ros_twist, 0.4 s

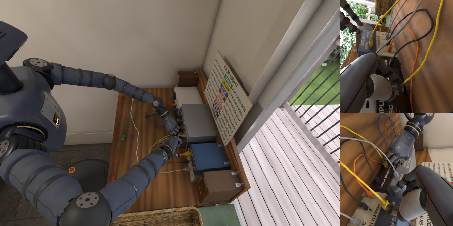R 611 -244 142, 64 -13 -76, 24 97 4, 16, tips 15 25 124, 15 69 126, 7 44 74, -10 40 66, -22 39 60. L 680 -86 41, 58 -22 -78, 21 97 -12, 0, tips 15 -38 125, 17 -52 126, 7 -44 68, -10 -41 60, -22 -41 55. Base. Camera 362 -593 870, 30 60 -74, 93 -36 9

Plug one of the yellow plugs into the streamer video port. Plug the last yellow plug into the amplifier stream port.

right_twist: {linear: {x: 0.000, y: 0.000, z: 0.000}, angular: {x: 0.00, y: 0.00, z: 0.00}}
right_gripper: {position: 0.016}
right_thumb: {thumb_x: 0.000, thumb_y: 0.000, thumb_z: 0.000}
right_index: {index_x: 0.000, index_y: 0.000, index_z: 0.000}
right_middle: {middle_x: 0.000, middle_y: 0.000, middle_z: 0.000}
right_ring: {ring_x: 0.000, ring_y: 0.000, ring_z: 0.000}
right_little: {little_x: 0.000, little_y: 0.000, little_z: 0.000}
left_twist: {linear: {x: 0.013, y: 0.000, z: 0.001}, angular: {x: 0.00, y: 0.00, z: 0.00}}
left_gripper: {position: 0.000}
left_thumb: {thumb_x: 0.000, thumb_y: 0.000, thumb_z: 0.000}
left_index: {index_x: 0.000, index_y: 0.000, index_z: 0.000}
left_middle: {middle_x: 0.000, middle_y: 0.000, middle_z: 0.000}
left_ring: {ring_x: 0.000, ring_y: 0.000, ring_z: 0.000}
left_little: {little_x: 0.000, little_y: 0.000, little_z: 0.000}
cmd_vel: {linear: {x: 0.000, y: 0.000}, angular: {z: 0.000}}
